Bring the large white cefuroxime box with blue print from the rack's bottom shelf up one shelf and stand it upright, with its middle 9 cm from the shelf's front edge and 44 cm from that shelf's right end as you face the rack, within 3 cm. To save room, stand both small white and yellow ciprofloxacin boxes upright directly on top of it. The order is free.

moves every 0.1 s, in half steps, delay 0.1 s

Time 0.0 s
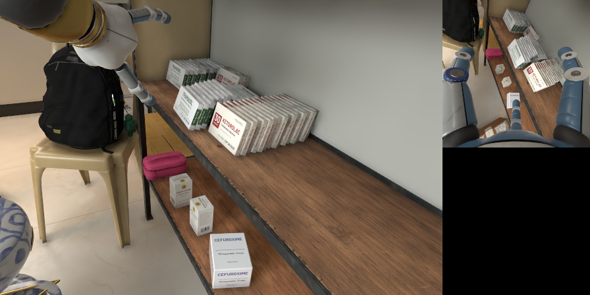C529 R462532383514543589598507482142t500418647i571541647m429541647e375487340

hold
R502510499497500503500
R504528499493498510500
R507552498488496519500
R511574497482494526500
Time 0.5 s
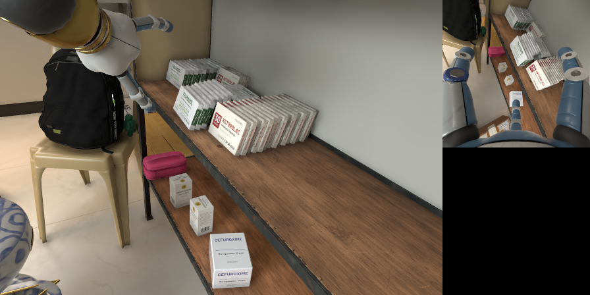C529 R463535383512545588598510482142t500418647i571541647m429541647e377487340

R514588496479492529500
R516596496478490531500
R516602496480488531500
R518606495480486530500
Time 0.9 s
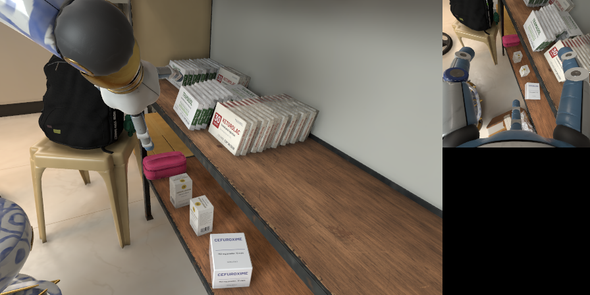C529 R465556382493559580594530486142t500418647i571541647m429541647e391490340

R518608495482486526500
R518610495485486523500
R518610495488484517500
R520610496492484512500
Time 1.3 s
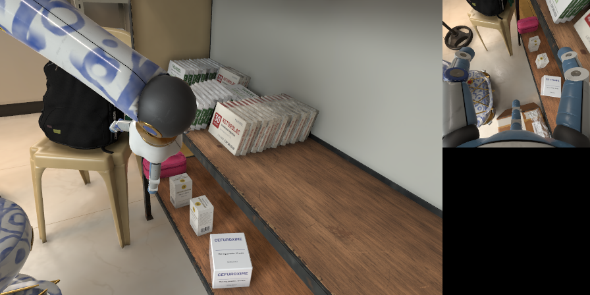C529 R468579381473565571588546492142t500418647i571541647m429541647e412498340

R520610496496484507500
R521610494499484504500
R523608494503484497500
R525610493505484491500
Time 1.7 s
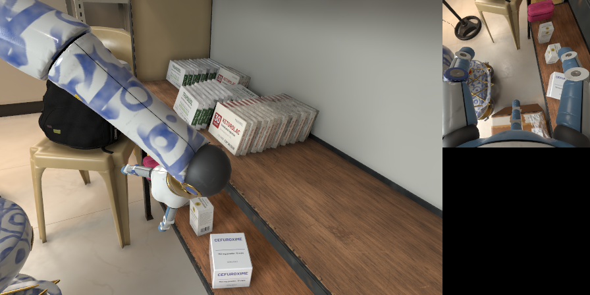C529 R472603379460565565586551502142t500418647i571541647m429541647e430512341

R527608494509484486500
R530608492513484479500
R532604491515486473500
R536600492516486469500
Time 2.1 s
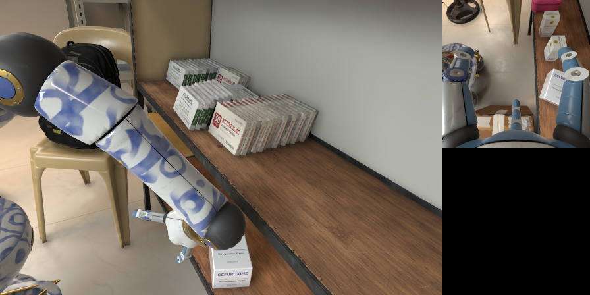C529 R478627378459564565590540517142t500418647i571541647m429541647e443529339

R540590491514488467500
R545580491514490467500
R555566490515490465500
R564548490516490463500
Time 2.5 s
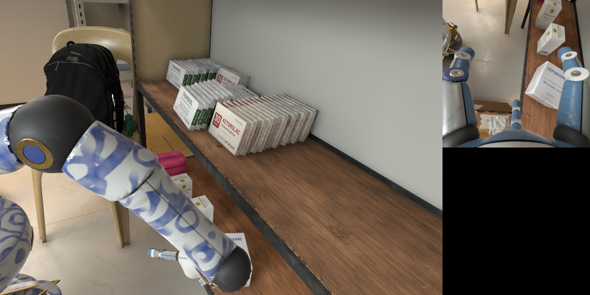C529 R487646376466564569594517530142t500418647i571541647m429541647e450546334

R570522490516492463500
R574498491516494463500
R573480493516494463500
R571470494516496463500
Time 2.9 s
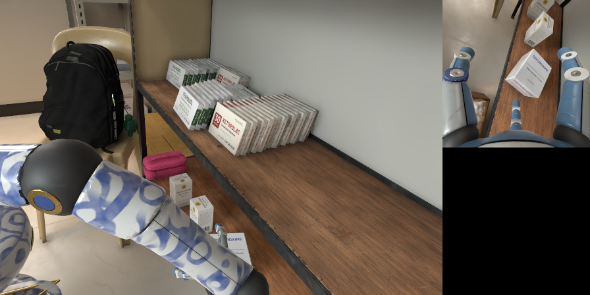C529 R500650375476563574593492537142t500418647i571541647m429541647e453558330

R560468502514496467500
R550474509513498472500
R535486517511498478500
R518500518507500485500
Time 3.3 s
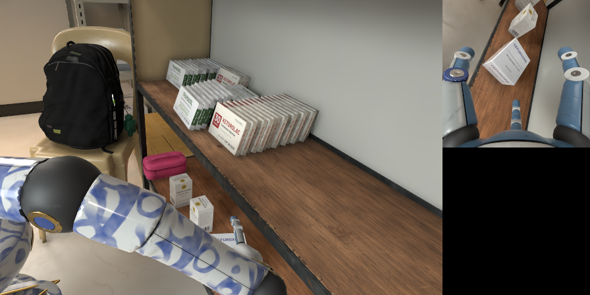C529 R514644376488559580585465538142t500418647i571541647m429541647e453563327

R506504514503500490500
hold
hold
R499502502
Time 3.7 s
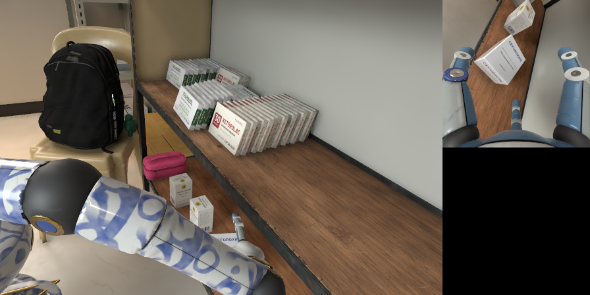C529 R516645379491558581583459538142t500418647i571541647m429541647e453564327

R500512515
R499526531502500501500
R498540547
R496548555
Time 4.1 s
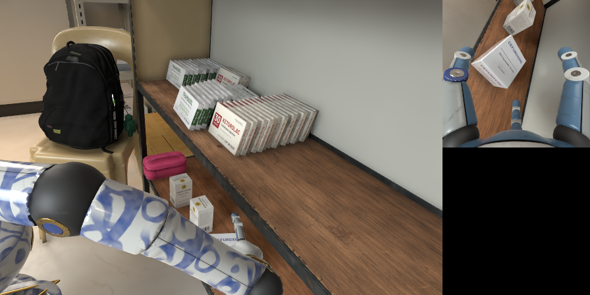C529 R516649383491557582583459538142t500418647i571541647m429541647e453567329

R495548563
R495546563
R496538553
R495530542
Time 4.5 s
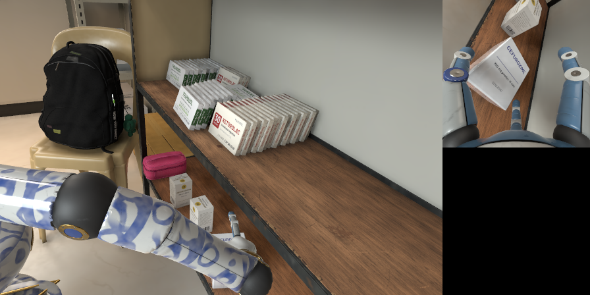C529 R514659396491557582583459538142t500418647i571541647m429541647e454575336

R497522530
R498514520
R499506510
R499502504
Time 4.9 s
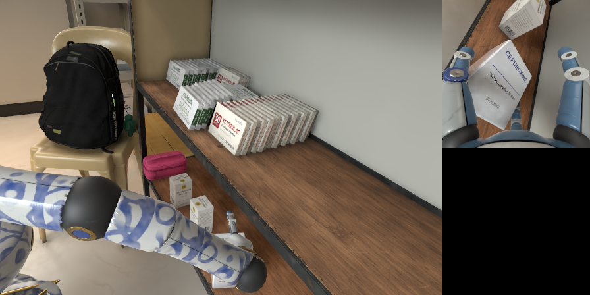C529 R514663402491557582583459538142t500418647i571541647m429541647e454580340

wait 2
Rt500503500i498499500
Rt500508500i493496500
Rt500512500i490494500
Rt500511500i490495500
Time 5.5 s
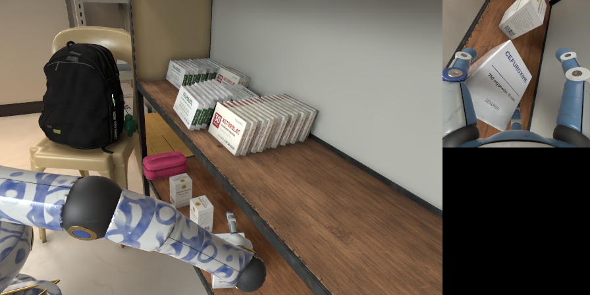C529 R514663402491557582583459538141t500424647i566538647m429541647e454580340

Rt500500501i500500501m504498502
Rt500499502i497498503m510494504
Rt500505503i489494504m518489506
Rt500511502i482490503m521488505
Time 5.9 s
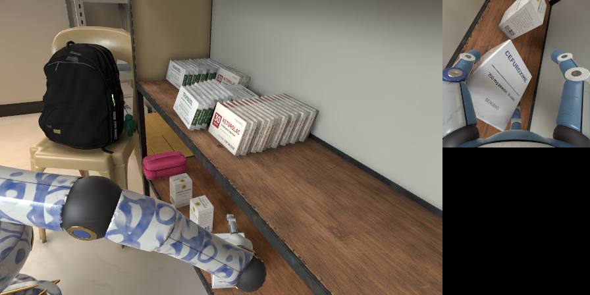C529 R514663402491557582583459538130t500428648i561535649m434539649e454580340

Rt500511502m516490503
Rt500513501i489493500m512490501
Rt500513500i494496499m509489500
Rt500513500
